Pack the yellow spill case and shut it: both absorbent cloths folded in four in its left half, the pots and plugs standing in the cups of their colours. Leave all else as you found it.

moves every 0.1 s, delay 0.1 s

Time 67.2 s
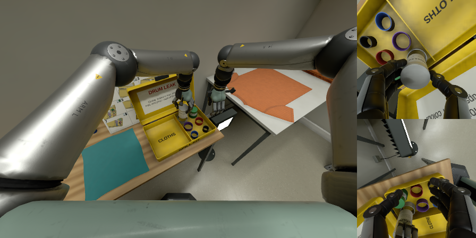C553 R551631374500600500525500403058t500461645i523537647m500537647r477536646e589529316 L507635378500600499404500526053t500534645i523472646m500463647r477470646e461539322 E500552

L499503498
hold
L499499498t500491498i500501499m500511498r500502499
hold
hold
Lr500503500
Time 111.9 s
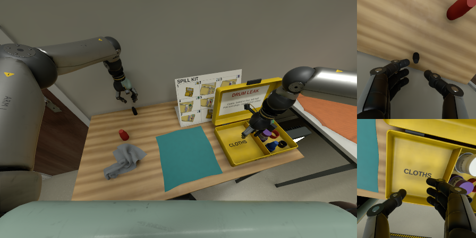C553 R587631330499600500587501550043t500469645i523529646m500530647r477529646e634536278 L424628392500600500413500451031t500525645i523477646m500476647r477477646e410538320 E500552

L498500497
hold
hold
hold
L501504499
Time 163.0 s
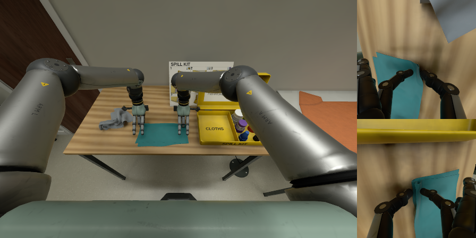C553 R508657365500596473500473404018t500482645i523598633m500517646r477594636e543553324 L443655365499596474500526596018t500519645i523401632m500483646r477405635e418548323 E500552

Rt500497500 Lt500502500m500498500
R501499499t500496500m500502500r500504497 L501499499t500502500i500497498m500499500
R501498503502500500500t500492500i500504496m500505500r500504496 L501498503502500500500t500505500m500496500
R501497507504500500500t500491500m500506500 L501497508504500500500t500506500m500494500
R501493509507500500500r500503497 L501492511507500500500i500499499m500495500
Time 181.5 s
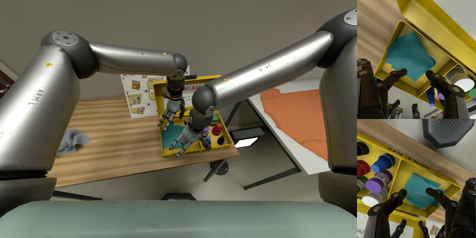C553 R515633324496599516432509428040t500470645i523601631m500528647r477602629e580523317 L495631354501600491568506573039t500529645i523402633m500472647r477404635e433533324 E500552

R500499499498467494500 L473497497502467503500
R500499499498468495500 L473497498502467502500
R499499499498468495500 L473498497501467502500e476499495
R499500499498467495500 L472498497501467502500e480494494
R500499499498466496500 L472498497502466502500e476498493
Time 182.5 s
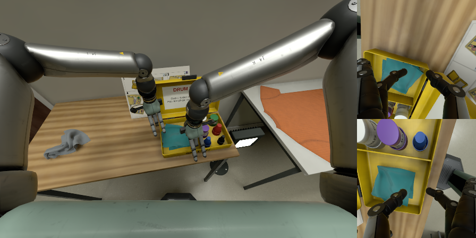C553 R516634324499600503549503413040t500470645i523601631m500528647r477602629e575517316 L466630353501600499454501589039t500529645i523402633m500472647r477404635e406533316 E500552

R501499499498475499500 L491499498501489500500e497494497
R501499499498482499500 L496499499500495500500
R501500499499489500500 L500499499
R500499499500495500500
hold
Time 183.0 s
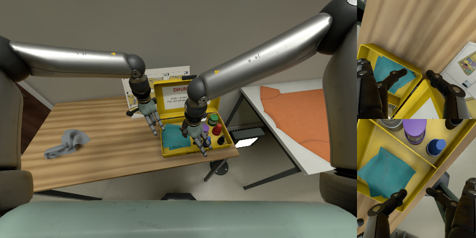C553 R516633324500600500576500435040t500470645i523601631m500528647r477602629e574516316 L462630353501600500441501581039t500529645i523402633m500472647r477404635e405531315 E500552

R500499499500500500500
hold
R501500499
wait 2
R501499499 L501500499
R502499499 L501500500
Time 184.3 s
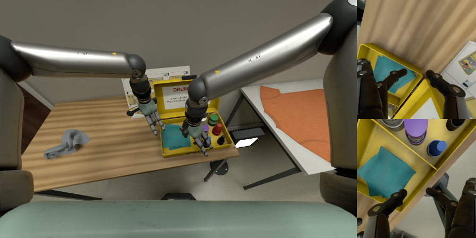C553 R516634324500600500576499436040t500470645i523601631m500528647r477602629e574516316 L463630353501600499441501581039t500529645i523402633m500472647r477404635e405531315 E500552

B497516499
B496525499
B495533499
B494540499
B492547498
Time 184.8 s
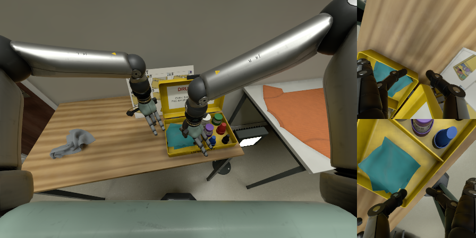C553 R515634324500600500576500436040t500470645i523601631m500528647r477602629e573516316 L462630353500600499441501581039t500529645i523402633m500472647r477404635e404531315 E500552

B492553498
R499499499 B491557498
B490562498
B490566498
B490566498
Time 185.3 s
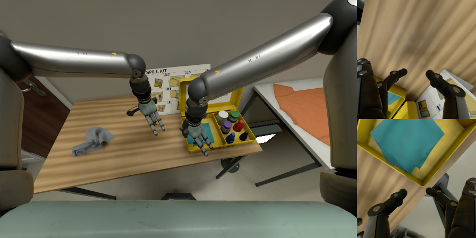C553 R516634324500600500576500436040t500470645i523601631m500528647r477602629e573516316 L462630353500600499441501581039t500529645i523402633m500472647r477404635e404531315 E500552

B489568498
B489569498
B490566498
B490564498
B490562498
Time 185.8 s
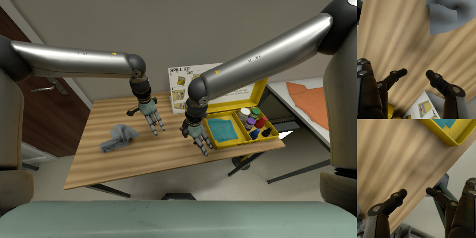C553 R516634325501600500576499436040t500470645i523601631m500528647r477602629e571516316 L463630353501600499442501581039t500529645i523402633m500472647r477404635e402531315 E500552

B490559498
B491554498
B493547499
B494541499
B495534499
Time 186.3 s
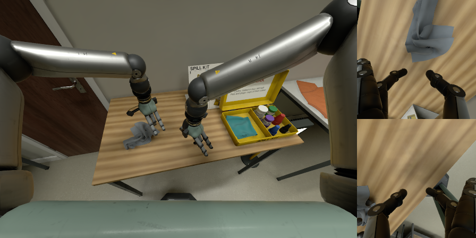C553 R516633325501600500576499436040t500470645i523601631m500528647r477602629e573516316 L463630353501600500441501581039t500529645i523402633m500472647r477404635e404531316 E500552

B496526499
B497517499
B498509500
hold
hold
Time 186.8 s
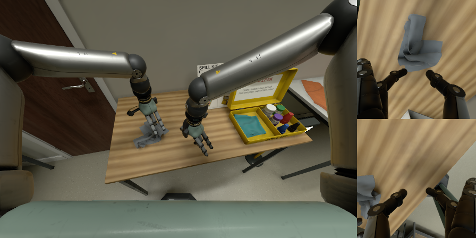C553 R517634325501600500576499436040t500470645i523601631m500528647r477602629e575516316 L463630353501600499441501581039t500529645i523402633m500472647r477404635e406531316 E500552

hold
hold
hold
B500500500
B501495500
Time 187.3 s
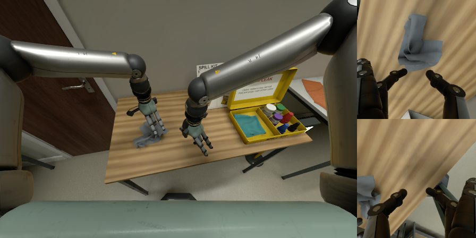C553 R516634325500600500576499436040t500470645i523601631m500528647r477602629e574516316 L463630353501600499441501581039t500529645i523402633m500472647r477404635e405531315 E500552

B503488500
B505478501
B507470501
B509461501
B510455501
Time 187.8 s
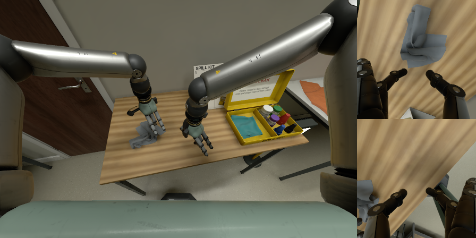C553 R517634325501600500576499436040t500470645i523601631m500528647r477602629e576516316 L463630353501600499441501581039t500529645i523402633m500472647r477404635e407531316 E500552

B512449502
B513444502
B514439502
B515436502
B515435503
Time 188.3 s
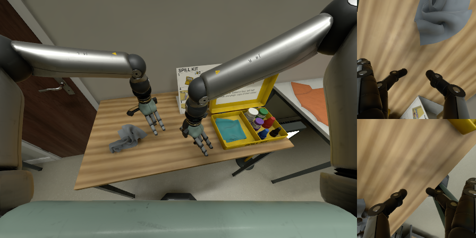C553 R516634325501600500576499436040t500470645i523601631m500528647r477602629e578516317 L463630353501600499441501581039t500529645i523402633m500472647r477404635e409531316 E500552

B515433503
B515433502
B515435502
B515438502
B513442502
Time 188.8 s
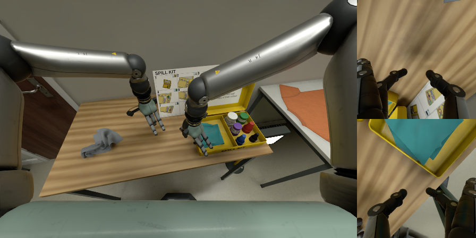C553 R516634325500600500576500436040t500470645i523601631m500528647r477602629e577516317 L462630353501600499441501581039t500529645i523402633m500472647r477404635e408531316 E500552

B512447502
B511453502
B510460501
B507468501
B505476501
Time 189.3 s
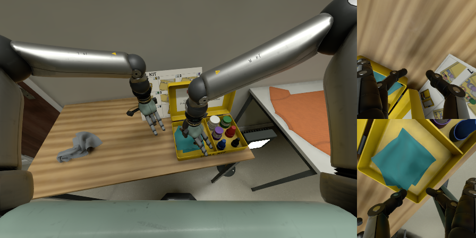C553 R515634324500600500576500436040t500470645i523601631m500528647r477602629e575516316 L462630353500600499441501581039t500529645i523402633m500472647r477404635e405531315 E500552

B503485500
B502493500
hold
hold
hold
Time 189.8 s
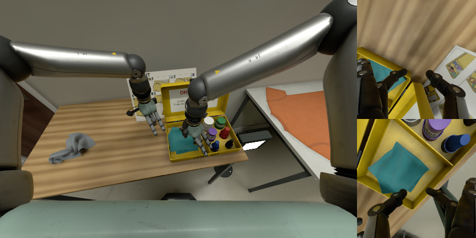C553 R516634324500600500576500436040t500470645i523601631m500528647r477602629e573516316 L462630353500600499441501581039t500529645i523402633m500472647r477404635e404531315 E500552

hold
hold
R502500499500504500500t500501500i500501498m500498500 L505499498500504500500t500499500m500502500r500493494
R501500499501508500500t500505499i500500499m500493498r500499502 L508500496500508500500t500496499i500496497m500507498r500494495
R501501499502514501500t500502500i500502498m500498500r500501500 L513500494499514500500t500499500i500495496m500501500r500494494
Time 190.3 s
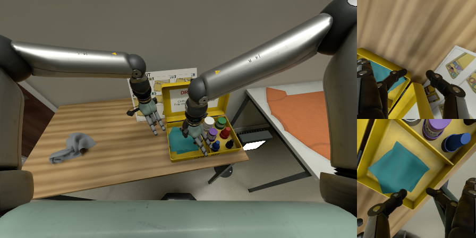C553 R516634325501600500575499434040t500470645i523601631m500528647r477602629e574516316 L463630353501600499443501582039t500529645i523402633m500473647r477404635e405531316 E500552

R502503499502520501500i500502498 L519500493499520500500t500499500
R503504499503526502500i500502498 L525500492499526499500r500496497
R503503499503529502500i500503498 L528500491498529499500m500499500r500498498
R503503499503531502500i500503498m500501500e505506502 L529501491498531499500r500496496
R503504498503531503500i500504496 L529503493499531498500r500498498
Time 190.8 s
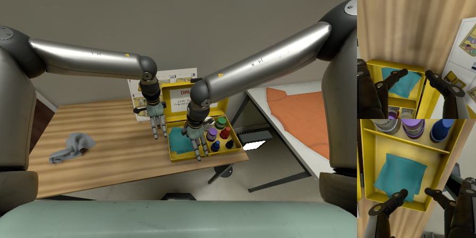C553 R517636325499600505537505407036t500472645i523599633m500525647r477602630e577520317 L476631349501600496487504599036t500528645i523398630m500474647r477399631e417529319 E500552

R503504498503531503500i500503497 L529505496499531498500e531498507
R503504499502531504500i500504497 L528506498498530498500e532498506
R503504499502531504500i500504496 L528507500498531498500
R503504499502531504500i500503497 L529508502498531498500
R502503499502531505500e504506501 L528508502499531497500
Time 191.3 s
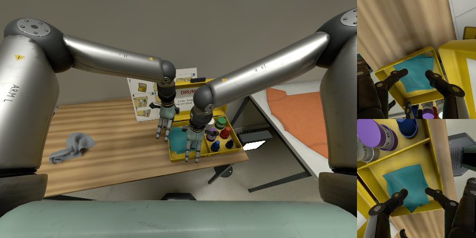C553 R518638325497599511478510403036t500472645i523602630m500526647r477602630e581525318 L491634348500600492545507589036t500528645i523398630m500474647r477397629e434529323 E500552

R503504499502531505500 L528508502499531496500
R502504499502530505500 L528508502498530497500
R502504499502531506500 L529507502498531497500
R503504499502531506500 L528507503499530496500
R503504498502530506500e504507501 L526508503499528496500
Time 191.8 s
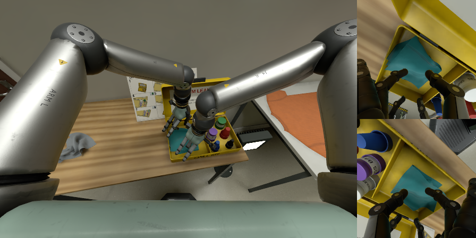C553 R520641325496599516432509428036t500472645i523602629m500526647r477602630e583529318 L506639349500599488584506554036t500528645i523398630m500474647r477397629e449531323 E500552

R502504498502529507500e504506500 L521511502499523496500
R501506499502528507500 L515515501499517497500
R501510499501523505500 L508518500500510498500e514520501
R501515499501517504500 L504519500500505499500e506523503
R500518499500510503500 L500515499e502521503
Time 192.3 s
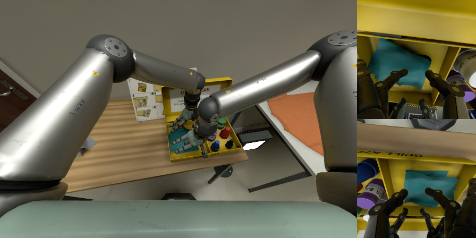C553 R521645325495597523403500475036t500472645i523602629m500526647r477602630e584535320 L516647351501599486598502518036t500528645i523398630m500474647r477397629e461539322 E500552

R499518499500505501500 L499509499e501516502
R499514499 L499503499501500500500
R499509499
R499504498
hold
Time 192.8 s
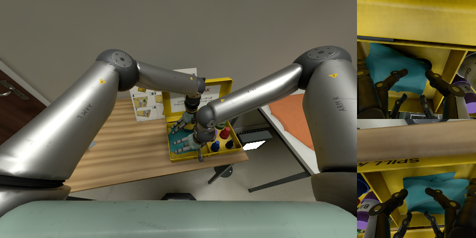C553 R521653325495597523402499483036t500472645i523602629m500526647r477602630e583541321 L517651351501599486599502517036t500528645i523398630m500474647r477397629e461542323 E500552

R499499499 L499500499
hold
hold
hold
R498499499 L498499498
R497498499 L497499498
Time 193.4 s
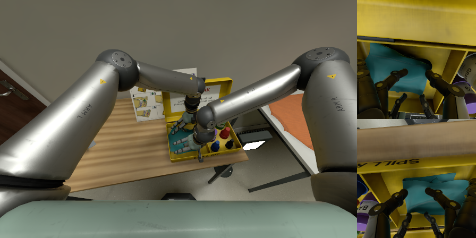C553 R521653325495597523402499482036t500472645i523602629m500526647r477602630e583541321 L517651351500599486599502517036t500528645i523398630m500474647r477397629e461543323 E500552

hold
hold
hold
R499501499 L499500499
R498506500500500501500 L498506499
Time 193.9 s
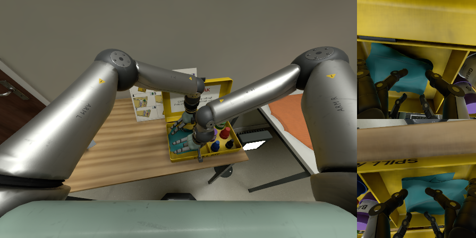C553 R520653325495597523402499482036t500472645i523602629m500526647r477602630e583541321 L516651351501599486599502517036t500528645i523398630m500474647r477397629e461542323 E500552

R497511501 L497511500
R497513502 L497513500
R497512501 L497512500
R498507500501500500500 L498507499
L499504498
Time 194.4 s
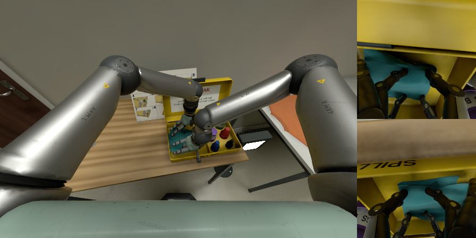C553 R519658326494597523402498482036t500472645i523602629m500526647r477602630e582545322 L515657351501599486599502517036t500527645i523398630m500474646r477397629e461546323 E500552

hold
R500502499
hold
Rt500502500m500498500 Lt500499500m500502500
Rt500505500m500495500 Lt500496500m500504500
L498502498
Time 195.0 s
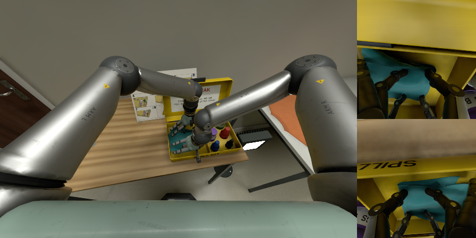C553 R520658326494597524402498482035t500473645i523602629m500525646r477602630e582545322 L515657352501599486599501517034t500527644i523398630m500475646r477397629e461547324 E500552

Lt500496501m500504501
Rt500505500m500496500 Lt500497501m500504501
Rm500496500 Lt500496500m500505500
Rt500504500m500496500 Lt500495500m500506500
Rt500504500m500496500 Lt500495500m500506500
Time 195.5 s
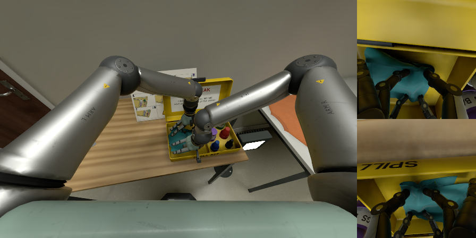C553 R520658326494597524402498482024t500478645i523602629m500520646r477602630e582545322 L515657352501599486599501517026t500523645i523398630m500479647r477397629e461546324 E500552

Rt500504500m500496500 Lm500506500
Rt500504500m500496500 Lt500495500m500506500
Rt500504500m500496500 Lt500495500m500506499
Rt500504500m500496500 Lt500495500m500506499
Rm500496501 Lt500495500m500506500
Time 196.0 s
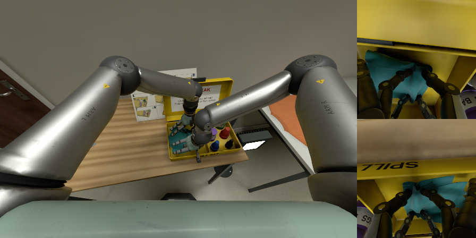C553 R520658326494597524402498482016t500482644i523602629m500515646r477602630e582545322 L515657352501599486599501517017t500519645i523398630m500485647r477397629e461546324 E500552

Rt500504501m500496501 Lt500499500m500506500
Rm500496501 Lt500501500m500506500
Rt500504500m500495500 Lm500507499
Rt500505500m500494500 Lm500507499
Rt500506500m500494500 L499502498m500507499
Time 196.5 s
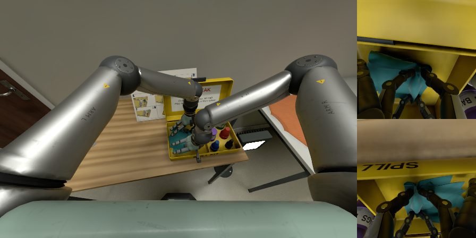C553 R519658326494597524402498482007t500485645i523602629m500510647r477602630e582545322 L515657352501599486599501517011t500519645i523398630m500490647r477397629e461546324 E500552

Rm500494500 Lm500504500
Rt500502499m500497499 Lt500494498i500500499m500507496r500502501
Rt500507497i500498502m500489495r500499500 Lt500489497i500502502m500514493r500506505
R500503498t500513494i500494505m500482491r500496503 L499503498t500485494i500506505m500520489r500506505
R500502498t500515494m500478489r500493506 Lt500488495i500507505m500515492r500506505
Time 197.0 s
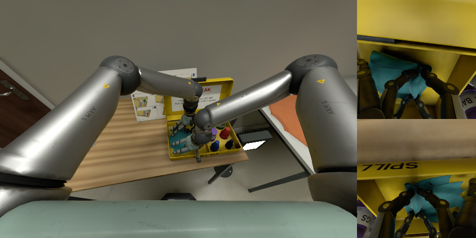C553 R519658326494597524402498482002t500488645i523602630m500507647r477600631e582545322 L515657351501599486599501517000t500516644i523401633m500498645r477400631e461547324 E500552

Ri500494505r500494505 Li500507505r500506505
Rt500514494i500494505r500495503 Lt500489496i500507505r500507505
Ri500493505r500496503 Li500507504r500507504
Ri500493505r500497502 Li500507504r500507504
Ri500493504r500495503 Li500505503r500507504
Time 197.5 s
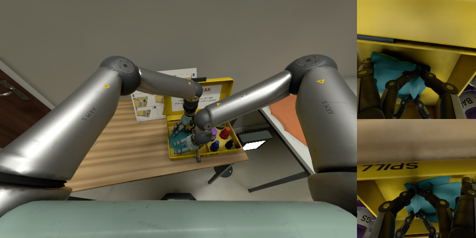C553 R519658326494597524402498482001t500489645i523592638m500507647r477591639e582545322 L515657351501599486599501517000t500515644i523412640m500498645r477411639e461547324 E500552

Ri500493504r500497502 Li500506503r500507504
Ri500494503r500497501 Li500506503r500506503
Ri500494503r500497501 Lr500506503
Ri500494503 Li500504502r500505503
Ri500495503r500495503
